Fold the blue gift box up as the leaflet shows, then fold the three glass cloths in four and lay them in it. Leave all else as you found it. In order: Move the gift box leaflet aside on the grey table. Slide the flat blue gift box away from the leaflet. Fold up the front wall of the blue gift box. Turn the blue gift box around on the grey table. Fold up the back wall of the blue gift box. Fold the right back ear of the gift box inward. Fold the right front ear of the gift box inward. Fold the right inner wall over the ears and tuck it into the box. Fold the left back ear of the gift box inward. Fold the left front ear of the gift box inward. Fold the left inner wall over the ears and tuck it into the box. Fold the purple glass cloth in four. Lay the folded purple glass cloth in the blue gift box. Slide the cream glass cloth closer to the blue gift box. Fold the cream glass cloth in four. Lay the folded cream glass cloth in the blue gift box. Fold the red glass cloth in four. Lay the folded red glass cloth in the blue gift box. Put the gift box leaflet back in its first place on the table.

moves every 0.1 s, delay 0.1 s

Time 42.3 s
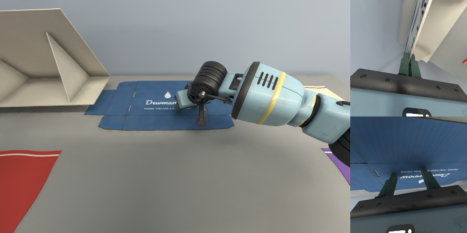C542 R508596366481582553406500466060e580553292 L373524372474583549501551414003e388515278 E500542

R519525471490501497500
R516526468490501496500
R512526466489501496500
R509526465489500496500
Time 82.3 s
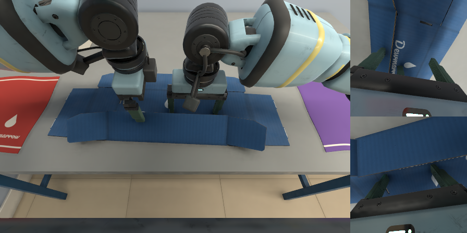C556 R509592314500600501400500504105e584545294 L476580317501599517504483599109e401532293 E500556

L500489483
L500493483
L499495483
L499496483
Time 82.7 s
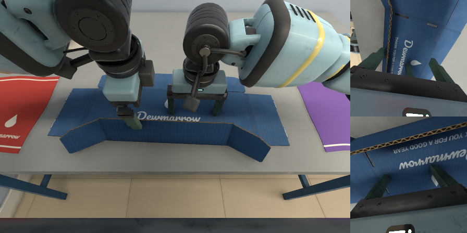C556 R509592314500600501400500504105e584545294 L476576309501598517504483598109e399530292 E500556

L500495483
L500492484e498490498
L499489486e500490498
L499487491e499490498
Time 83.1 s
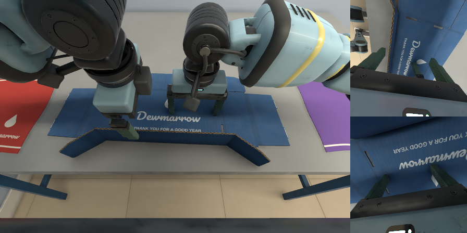C556 R509592314500600501400500504105e584545294 L476572302501598518504482598109e399527292 E500556

L500487495e501492499
L500492498
hold
L500500501
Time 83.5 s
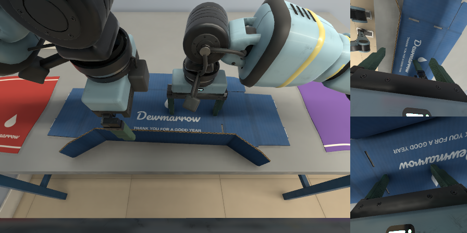C556 R509592314500600501400500504105e584545294 L476568300501598517504483598109e399524291 E500556

hold
hold
L501501509499500500500
L501502518497500500500
L501503526495500500500
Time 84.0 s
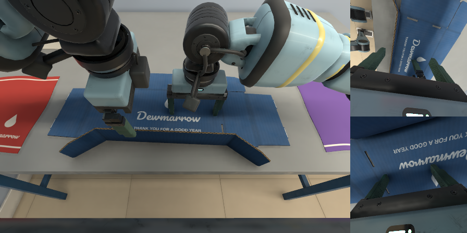C556 R509592314500600501400500504105e584545294 L476568302501599516504484599109e399524291 E500556

L501503532495500500500
L501505534495500500500
L501508534494500500500
L501510534495500500500e513506506
